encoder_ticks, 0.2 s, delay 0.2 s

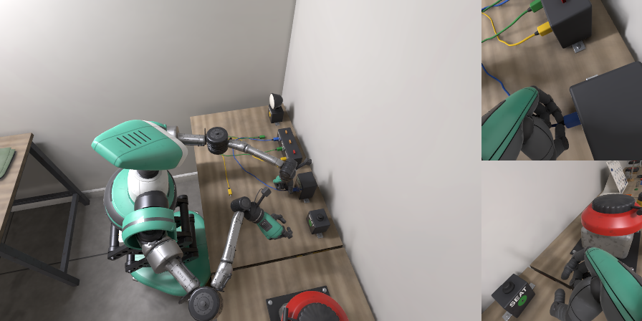R joints 97 64 -76 129 -144 100 -33, 567 -250 174, 69 19 -70, 26 -97 0, 7, tips 18 31 106, 18 63 108, 6 44 74, -10 40 66, -22 39 60. L joints 102 -7 -88 35 -100 93 -33, 660 -42 34, 20 -47 -86, 18 -85 50, 0, tips 15 -39 105, 19 -54 108, 6 -45 63, -10 -42 56, -22 -42 51. Torso joints 157. Base. Camera 312 -621 1185, 11 57 -81, 98 -20 0
3153,2772,1181,3514,411,3184,1668,7,18,31,106,18,63,108,6,44,74,-10,40,66,-22,39,60,3209,1968,1041,2449,908,3103,1672,0,15,-39,105,19,-54,108,6,-45,63,-10,-42,56,-22,-42,51,157,0,0,2048

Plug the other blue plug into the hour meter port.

3151,2769,1179,3507,410,3180,1666,7,18,31,107,18,63,108,6,44,74,-10,40,66,-21,38,59,3210,1928,1038,2356,905,3078,1536,0,21,-62,89,24,-32,90,6,-45,63,-10,-43,56,-21,-42,51,157,0,0,2048
